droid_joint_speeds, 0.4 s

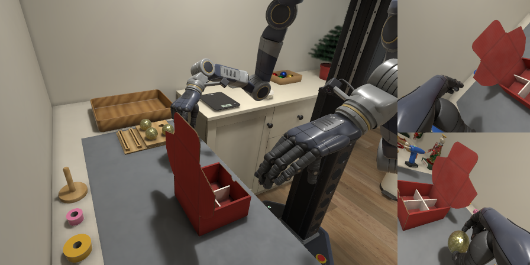R joints 51 12 -49 100 42 -65 -31, 502 -131 129, 18 24 -95, 82 50 28, 27, tips 15 16 124, 15 73 125, 7 44 67, -10 41 59, -22 40 54. L joints 60 25 -43 116 35 -83 -16, 489 278 245, 26 0 -97, -93 26 -25, 96, tips 15 12 123, 21 -106 124, 4 -106 125, -13 -107 122, -28 -104 102. Torso joints 680. Base. Camera 812 503 545, -42 -75 -51, -88 48 3

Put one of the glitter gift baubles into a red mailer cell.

[-0.79, 0.38, -0.33, -0.11, -0.83, 0.23, 0.98, 0.87, 0.000, 0.000, 0.000, 0.000, 0.000, 0.000, 0.000, 0.000, 0.000, 0.000, 0.000, 0.000, 0.000, 0.000, 0.000, 0.00, -0.01, 0.00, 0.00, 0.00, 0.01, -0.01, 0.00, 0.000, 0.000, 0.000, 0.000, 0.000, 0.000, 0.000, 0.000, 0.000, 0.000, 0.000, 0.000, 0.000, 0.000, 0.000, 0.002, 0.000, 0.000, 0.000]
